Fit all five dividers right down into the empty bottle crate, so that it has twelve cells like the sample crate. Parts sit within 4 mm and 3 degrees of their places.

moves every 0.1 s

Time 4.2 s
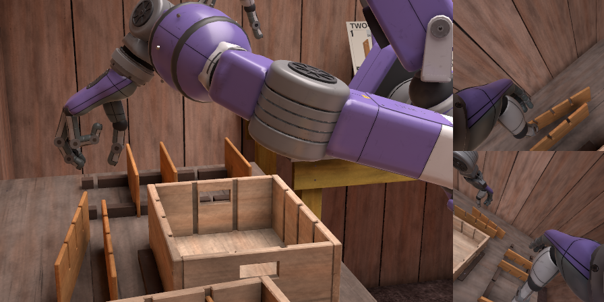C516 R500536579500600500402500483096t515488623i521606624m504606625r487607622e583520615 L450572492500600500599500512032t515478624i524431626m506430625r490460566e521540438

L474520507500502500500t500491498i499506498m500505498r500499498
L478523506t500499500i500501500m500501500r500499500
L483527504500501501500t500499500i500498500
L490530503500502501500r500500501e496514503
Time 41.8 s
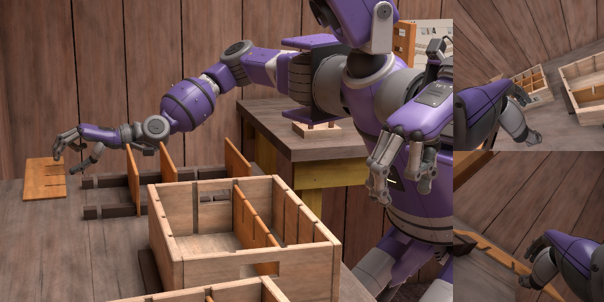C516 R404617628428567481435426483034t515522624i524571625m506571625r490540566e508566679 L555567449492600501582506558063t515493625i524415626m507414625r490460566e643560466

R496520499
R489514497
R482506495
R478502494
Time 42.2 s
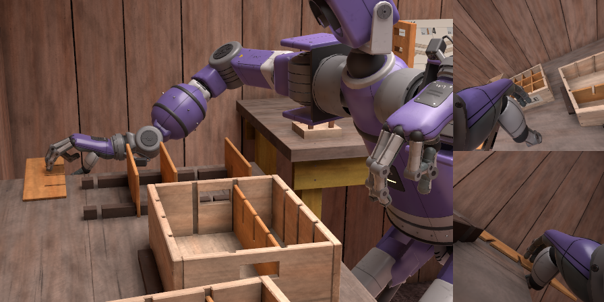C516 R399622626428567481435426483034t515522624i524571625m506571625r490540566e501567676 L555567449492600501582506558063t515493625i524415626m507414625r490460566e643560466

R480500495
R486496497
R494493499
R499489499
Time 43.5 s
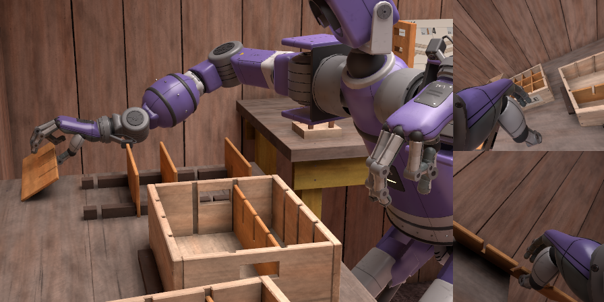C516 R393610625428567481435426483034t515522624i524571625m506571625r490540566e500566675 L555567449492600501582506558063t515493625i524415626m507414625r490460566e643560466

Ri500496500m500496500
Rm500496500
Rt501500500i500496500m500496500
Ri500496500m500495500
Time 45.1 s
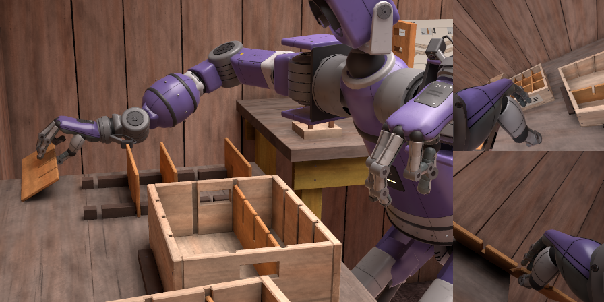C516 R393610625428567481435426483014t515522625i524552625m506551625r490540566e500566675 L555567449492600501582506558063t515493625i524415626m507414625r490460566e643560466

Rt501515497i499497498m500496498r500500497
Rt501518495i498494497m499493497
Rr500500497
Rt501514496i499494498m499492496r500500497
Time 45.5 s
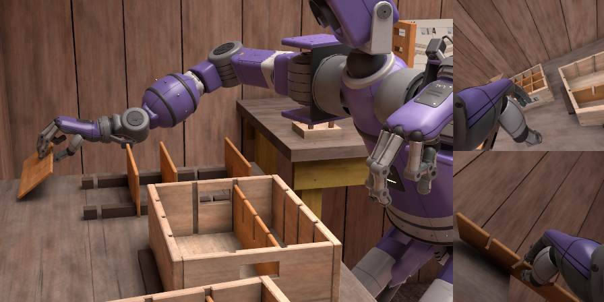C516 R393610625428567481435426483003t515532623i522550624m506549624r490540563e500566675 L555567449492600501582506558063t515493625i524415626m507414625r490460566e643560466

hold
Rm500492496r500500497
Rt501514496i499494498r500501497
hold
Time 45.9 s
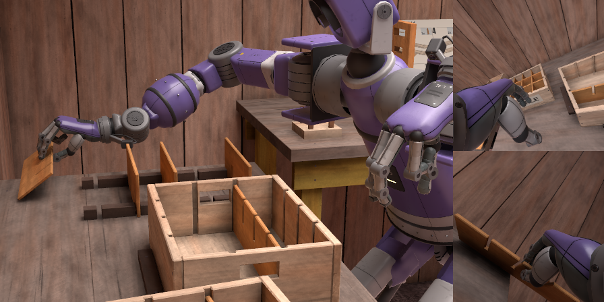C516 R393610625428567481435426483003t516531624i523549624m507549624r490541559e500566675 L555567449492600501582506558063t515493625i524415626m507414625r490460566e643560466

R500499500
R500491500501500499500r500501498
R500483500501500498500
R499479501501500494500
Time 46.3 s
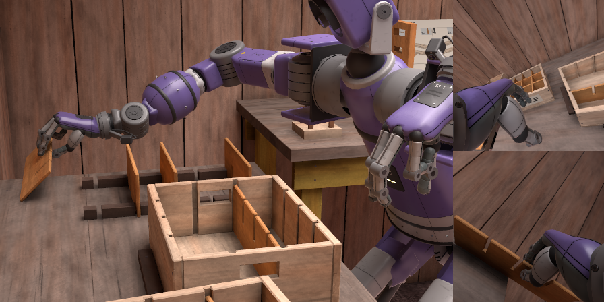C516 R393607625429568481434427482002t516531624i524549624m508549624r490542557e502566676 L555567449492600501582506558063t515493625i524415626m507414625r490460566e643560466

R499480501502500491500
R499479500503500489500
R499479499503500489500
R499479499503500488500
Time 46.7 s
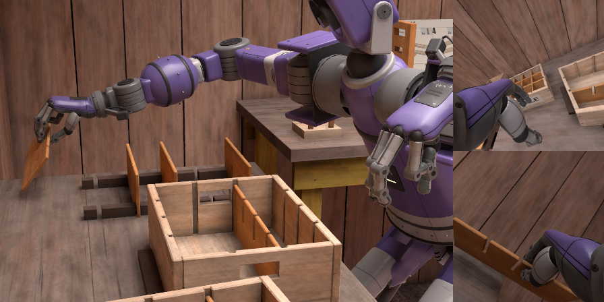C516 R393599625439578484425437480002t516532624i524549624m508549624r490542556e503563676 L555567449492600501582506558063t515493625i524415626m507414625r490460566e643560466

R499479499503500488500e495487496 Le500501500
R498476499503500487500
R497473499504500484500
R498469498504499482500
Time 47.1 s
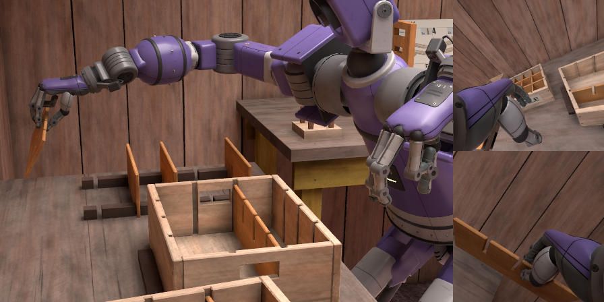C516 R392590626456589489414454478002t516532624i524549624m508549624r490542556e499559674 L555567449492600501582506558063t515493625i524415626m507414625r490460566e642561466

R499467497505499481500
R498468498505499482500
R497469499505499482500
R498471499504500483500
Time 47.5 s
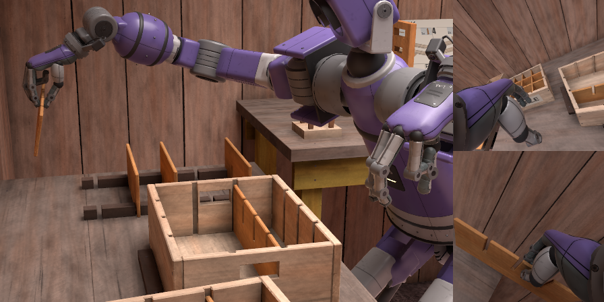C516 R392579625478597494406477474002t516532624i524549624m508549624r490542556e487563664 L555567449492600501582506558063t515493625i524415626m507414625r490460566e642561466

R498475498504500485500
R498480499504500488500
R499486500503501492500
R500493501502501496500t501514496m498491496r500501499
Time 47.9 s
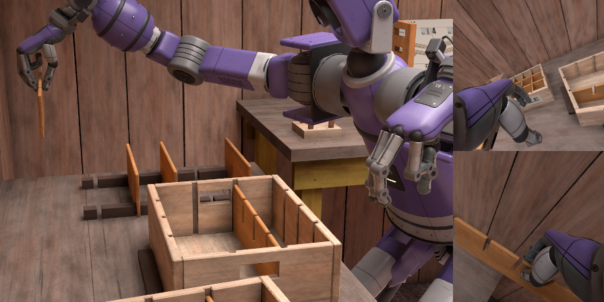C516 R392569624498600498404497473002t516532624i524549624m508549624r490542556e477559650 L555567449492600501582506558063t515493625i524415626m507414625r490460566e642561466

R500497501
R499499500
hold
hold
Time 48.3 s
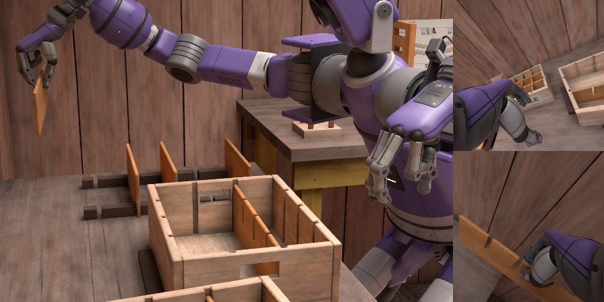C516 R392568625500600500404500473002t516531624i524549624m508548625r490543555e476559649 L555567449492600501582506558063t515493625i524415626m507414625r490460566e642561466

R504500495
R511500486
R521500474
R529500464
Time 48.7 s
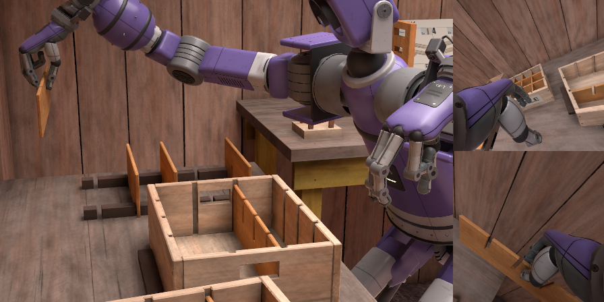C516 R397568619499600500404499473002t516531624i524549624m508548625r490543555e477560651 L555567449492600501582506558063t515493625i524415626m507414625r490460566e642561466

R534501458501500499500
R534501457
R535501456
R535501456
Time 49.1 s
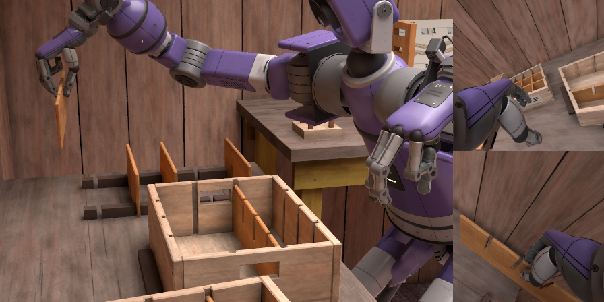C516 R411569602499600501404500474002t516531624i524549624m508548625r490543555e478562652 L555567449492600501582506558063t515493625i524415626m507414625r490460566e642561466

R534501456500499500500
R534500456e492500487
R534500455e490499483
R534500456
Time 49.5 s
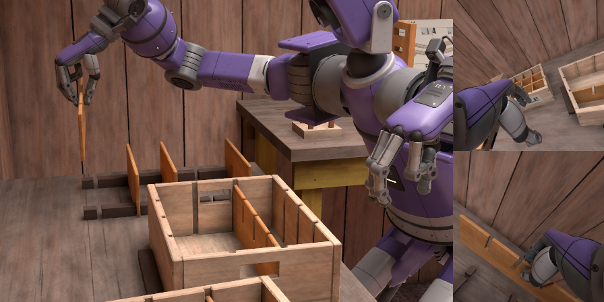C516 R426569583499600501404499473002t516531624i524549624m508548625r490543555e475563647 L555567449492600501582506558063t515493625i524415626m507414625r490460566e642561466

R535501456
R535501456e488494473
R534501456e490485474
R534500457501499500500e492477474
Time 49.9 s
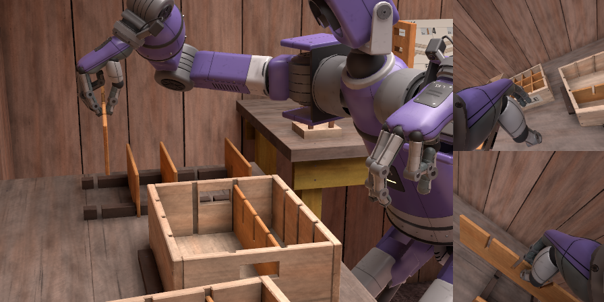C516 R440570565499600501404499473002t516531624i524549624m508548625r490543555e470560636 L555567449492600501582506558063t515493625i524415626m507414625r490460566e642561466

R534500457e493474472
R534500455e495472469 Le500501500
R534501456e497472466
R534500457e501467464
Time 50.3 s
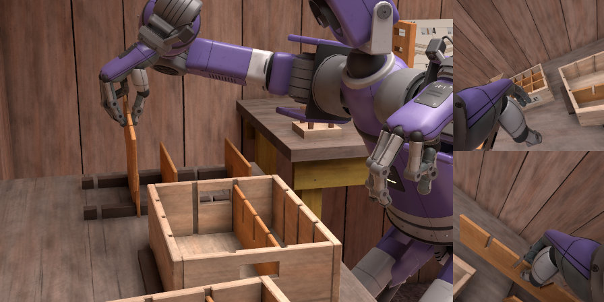C516 R453570549498600502404499472002t516531624i524549624m508548625r490543555e468549622 L555567449492600501582506558063t515493625i524415626m507414625r490460566e642561466

R535501457e503469463
R535501456e506470459
R534501456m497491495e507478455
R534500456500499500500e509485451
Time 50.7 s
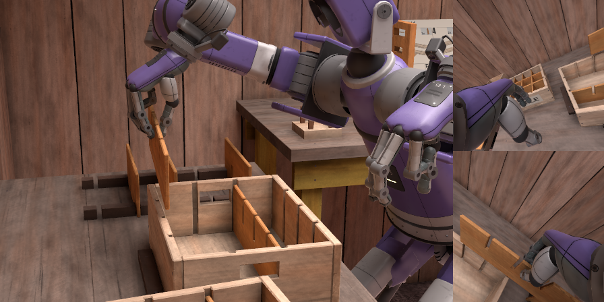C516 R470570529499600502404499472002t516531624i524549624m507548625r490543555e470537605 L555567449492600501582506558063t515493625i524415626m507414625r490460566e642561466

R534501457e511491450
R534501457m500493496e514493450
R533500459e517493452
R529501463e518492460
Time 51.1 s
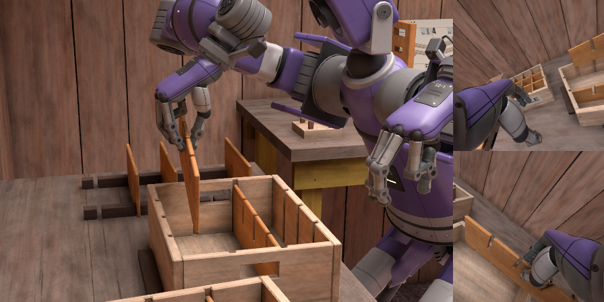C516 R484571511499600503404499472002t516531624i524549624m505547624r490543555e476533584 L555567449492600501582506558063t515493625i524415626m507414625r490460566e642561466

R522500471500499500500e518487473
R516500480e515488482
R509499489
hold
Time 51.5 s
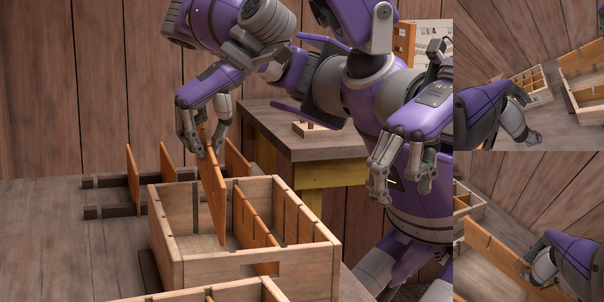C516 R491571502498600503404499471002t516531624i524549624m505547624r490543555e482529575 L555567449492600501582506558063t515493625i524415626m507414625r490460566e642561466

R500500500
hold
hold
R500501500498498500500
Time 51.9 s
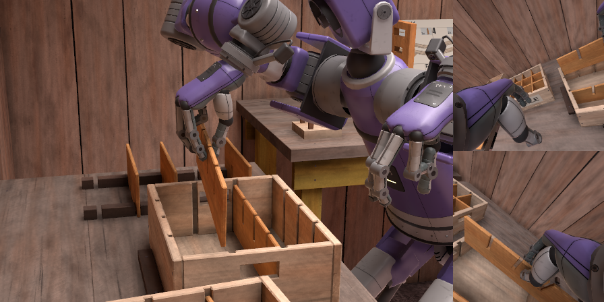C516 R491571502499600503404499471002t516531624i524549624m505547624r490543555e482529575 L555567449492600501582506558063t515493625i524415626m507414625r490460566e642561466

R500503499496495499500
R499504499496495498500t499515496i498493497
R499505500
R500506500
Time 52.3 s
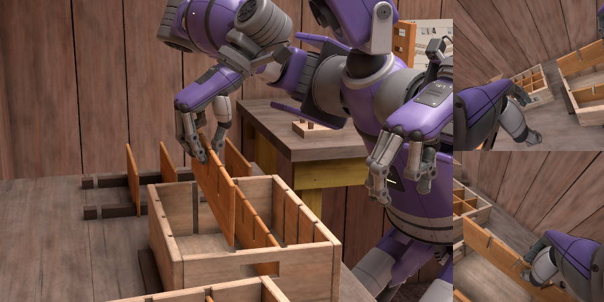C516 R491573501500600499406500466002t516531624i524549624m505547625r490543555e480531578 L555567449492600501582506558063t515493625i524415626m507414625r490460566e642561466

R501508500
R500508500
R500507500
R500506499
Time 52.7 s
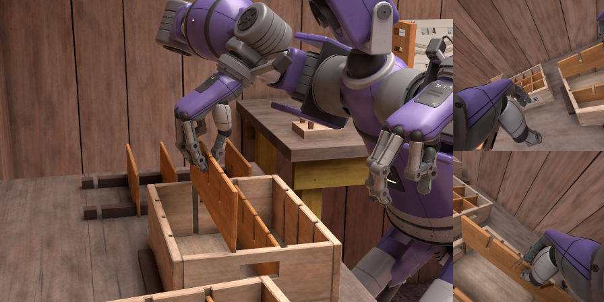C516 R491576501500600499406500466002t516531624i524549624m505547625r490543555e479533578 L555567449492600501582506558063t515493625i524415626m507414625r490460566e642561466

R501505498499500500500
R500505499
R500504501498499499500
R500504502
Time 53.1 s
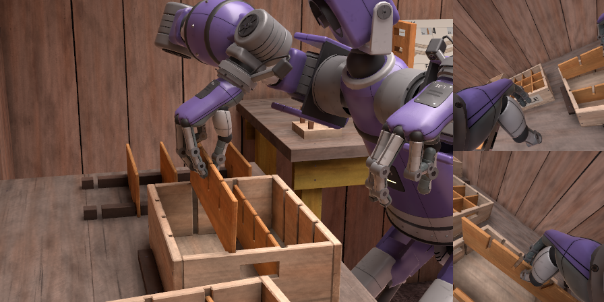C516 R491578501501600497406499465002t516531624i524549624m505547625r490543555e478534578 L555567449492600501582506558063t515493625i524415626m507414625r490460566e642561466

R500504502498500500500
R499503501
hold
hold
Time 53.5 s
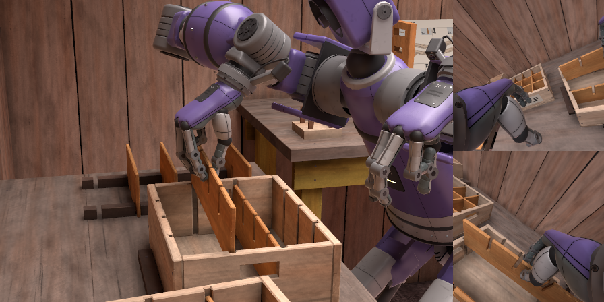C516 R491579501501600495406499465002t516531624i524549624m505547624r490543555e478535579 L555567449492600501582506558063t515493625i524415626m507414625r490460566e642561466

R500499500
R500492500
R500483500501500499500
R500481500
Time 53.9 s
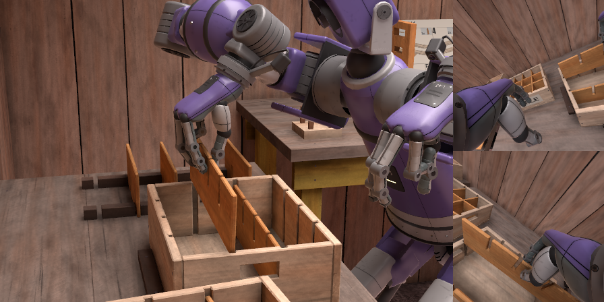C516 R491576501501600496406499465002t516531624i524549624m505547625r490543555e478534579 L555567449492600501582506558063t515493625i524415626m507414625r490460566e642561466

R501484500501500500500e505489500
hold
R500497500
R500500500t499515495i497492497
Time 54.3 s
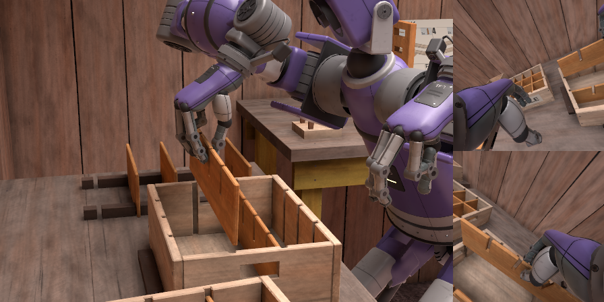C516 R491572501501600497406500465002t515531624i524549624m505547625r490543555e479531579 L555567449492600501582506558063t515493625i524415626m507414625r490460566e642561466

hold
hold
R500502499500502499500
R499504499500503498500
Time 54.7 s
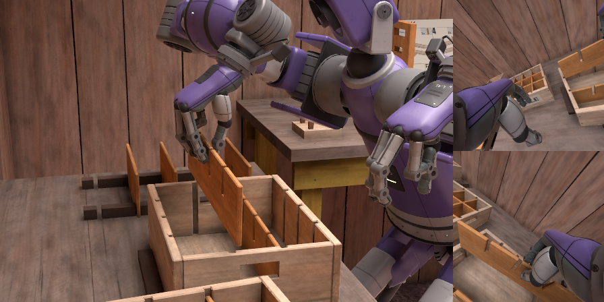C516 R491572501501600497406500466002t515530624i523548624m505547625r490543555e479531578 L555567449492600501582506558063t515493625i524415626m507414625r490460566e642561466

R499507499
R499507500
R500507500
R501506499
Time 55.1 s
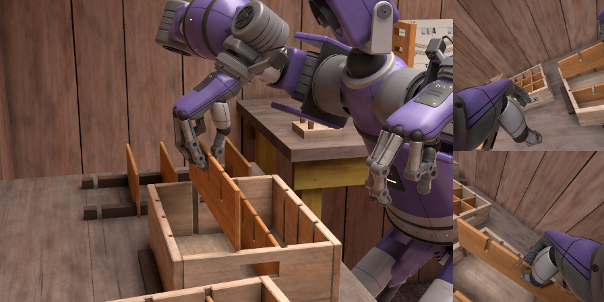C516 R491576501503600497405501468002t515530624i523548624m505547625r490543555e479533578 L555567449492600501582506558063t515493625i524415626m507414625r490460566e642561466

R501506499
R500506499
R500505500499500500500
R500505501498500499500
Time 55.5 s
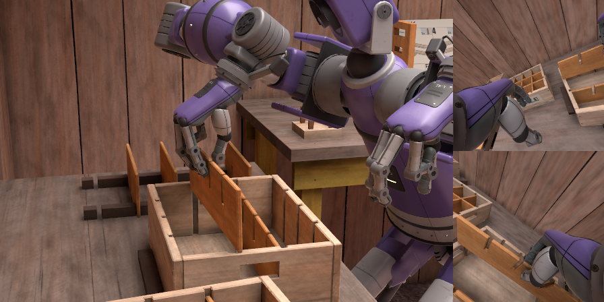C516 R491578501503600496405501468002t515530624i523548624m505547625r490543555e478534578 L555567449492600501582506558063t515493625i524415626m507414625r490460566e642561466

R499504501
R499504502498500500500
R500503501499500500500
R500501501
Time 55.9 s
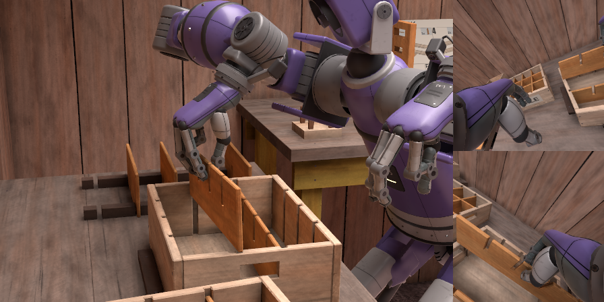C516 R491579501503600494405501468002t514530624i523548624m505547625r490543555e477535579 L555567449492600501582506558063t515493625i524415626m507414625r490460566e642561466

hold
hold
R500494500
R500489500501501500500
R501485499503502501500
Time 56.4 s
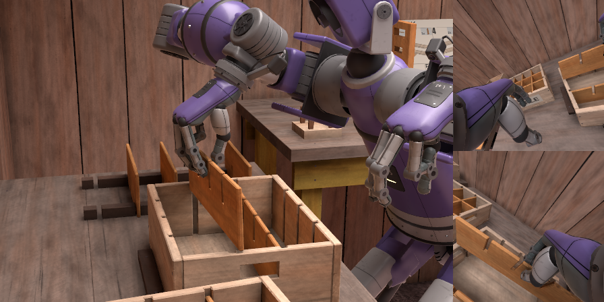C516 R491577501503600494405501468002t514530624i523548624m505547625r490543555e478535579 L555567449492600501582506558063t515493625i524415626m507414625r490460566e642561466

R501485499504503502500
R500488499504503502500
R500491500503502501500
hold
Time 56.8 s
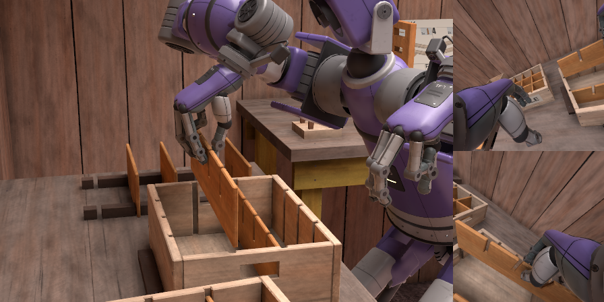C516 R491572501501600499404501472002t514530624i523548624m505547625r490543555e481531576 L555567449492600501582506558063t515493625i524415626m507414625r490460566e642561466

hold
hold
R501500500498501501500
R501501500496502501500t501515495i497492496
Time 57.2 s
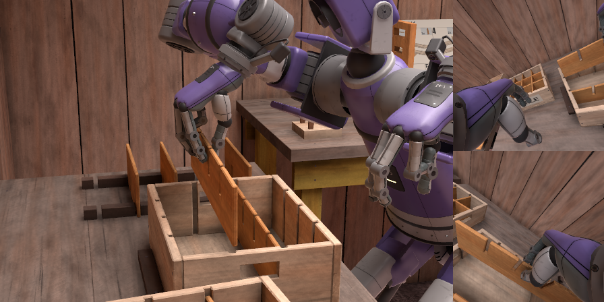C516 R491572501501600499404500472002t514530624i523548624m505547625r490543555e481531576 L555567449492600501582506558063t515493625i524415626m507414625r490460566e642561466

R500502500497502501500e500498502
R500505500
R500506500
R500507500
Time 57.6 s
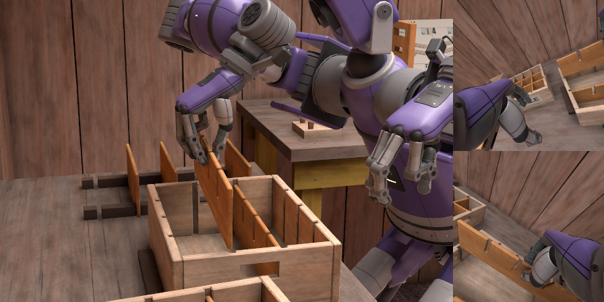C516 R491574501500600496403499474002t514530624i522548624m505547624r490543555e481531576 L555567449492600501582506558063t515493625i524415626m507414625r490460566e642561466

R500507500
R500507500
R500506499
R500506499499500500500i499493497
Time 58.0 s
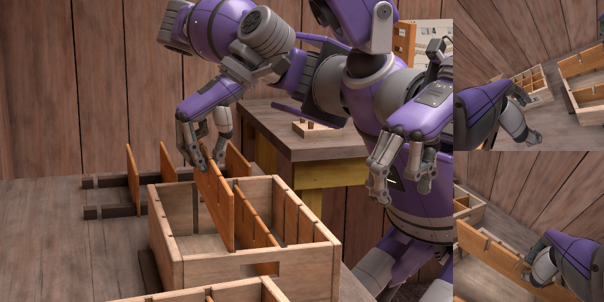C516 R491577501500600496403499474002t514530624i522548624m505547625r490543555e480533576 L555567449492600501582506558063t515493625i524415626m507414625r490460566e642561466

R500505500498500500500
R500504501498500499500
R500504502498500499500
R500504502
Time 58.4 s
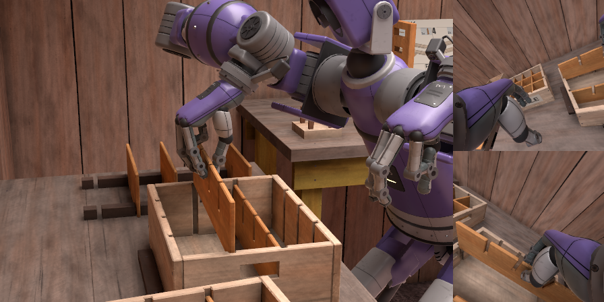C516 R491579501501600494403499474002t514530624i523548624m505547625r490543555e479534577 L555567449492600501582506558063t515493625i524415626m507414625r490460566e642561466

R499503501499500500500
hold
hold
hold
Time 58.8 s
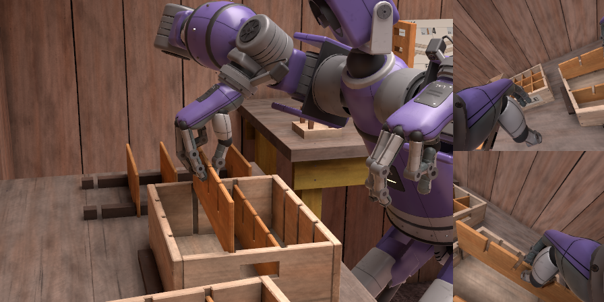C516 R491579501501600493403499474002t514530624i523548624m505547625r490543555e478535578 L555567449492600501582506558063t515493625i524415626m507414625r490460566e642561466

R500504501499500500500
R500510502
R500516502499500499500
R500519501499500499500
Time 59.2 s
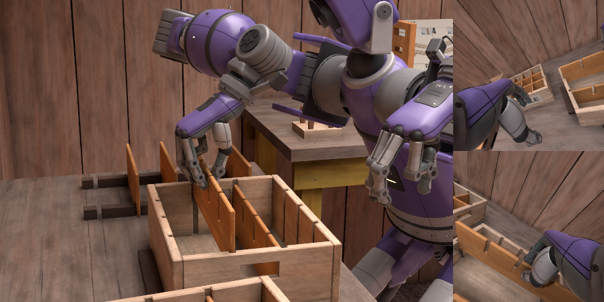C516 R491584502501600491403499474002t514530624i523548624m505547625r490543555e477537578 L555567449492600501582506558063t515493625i524415626m507414625r490460566e642561466

R500522500e497508500
R500525500
R500526500
R500525501
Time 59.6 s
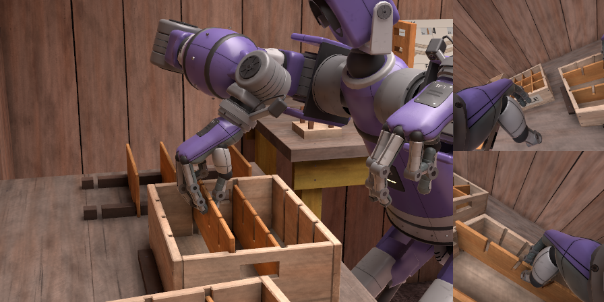C516 R491595502501600491403499474002t514530624i523548624m505547625r490543555e476541577 L555567449492600501582506558063t515493625i524415626m507414625r490460566e642561466

R500521500
R500517500
R500511500
R500506500
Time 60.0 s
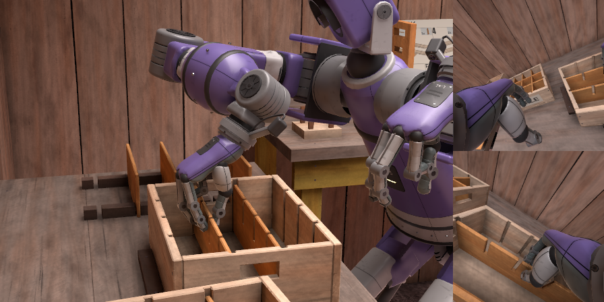C516 R491601502501600491403499474002t514530624i523548624m505547625r490543555e475546577 L555567449492600501582506558063t515493625i524415626m507414625r490460566e642561466

R500503500
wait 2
Rt500508498i499496498m500496498
R500499500t499500500i500499500m500499500
Rt500499500i500501500m500501500
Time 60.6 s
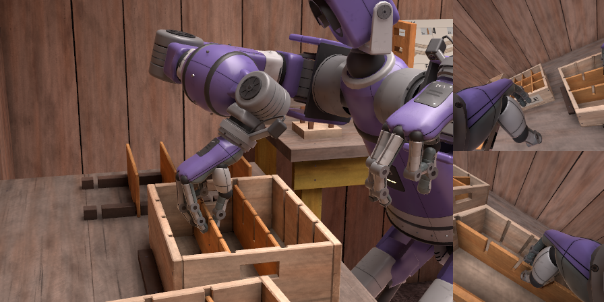C516 R491601502501600491403499474003t514529624i523548624m505547625r490543555e475546577 L555567449492600501582506558063t515493625i524415626m507414625r490460566e642561466

R500498500t500499500i500502500m500502500
R500498500t500499500i500503500m500503500
R500496500t500501500i500500499m500500499
R500489500t500496500i500506500m500506500r500499501
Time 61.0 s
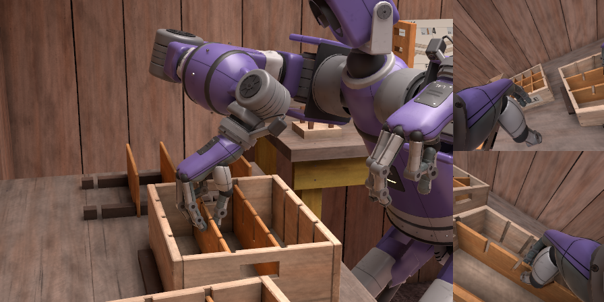C516 R491600502501600491403499474007t514528624i523550624m505550625r490543555e475546577 L555567449492600501582506558063t515493625i524415626m507414625r490460566e642561466

R500480500i500512501m500513501r500499505e503486502
R500465500t501497500i501513501m501514501r500498508e504477506
R500452500t501501500r500498508
R500449500t501503500i500504500r500499505
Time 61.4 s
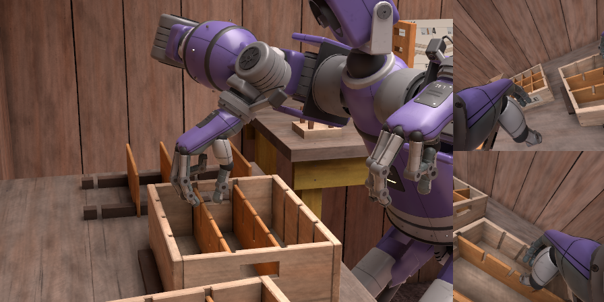C516 R491587502501600491403499474023t515525624i524562625m506563625r490541563e477538578 L555567449492600501582506558063t515493625i524415626m507414625r490460566e642561466

R500455500t500504500r500499503
R500467500
R500480500t500502500r500500501
R500491500
